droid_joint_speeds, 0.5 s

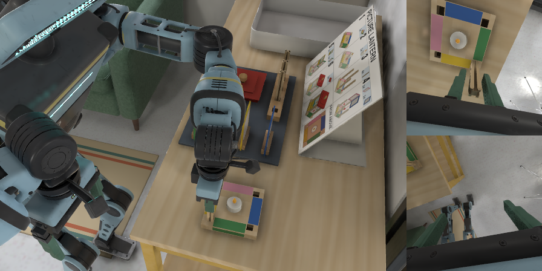R joints 151 59 -89 125 -60 103 -111, 365 -257 292, 0 0 -100, 0 -100 0, 110. L joints 118 8 -88 82 89 -92 83, 519 -15 106, 0 0 -100, 16 -99 0, 32. Torso joints 380. Base. Camera 695 -487 904, -26 61 -75, 92 39 0

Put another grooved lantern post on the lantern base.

[0.00, 0.00, 0.00, 0.00, 0.00, 0.00, 0.00, 0.00, 0.17, 0.03, 0.10, 0.00, 0.15, -0.15, -0.02, 0.67, 0.000, 0.000, 0.000, 0.000]
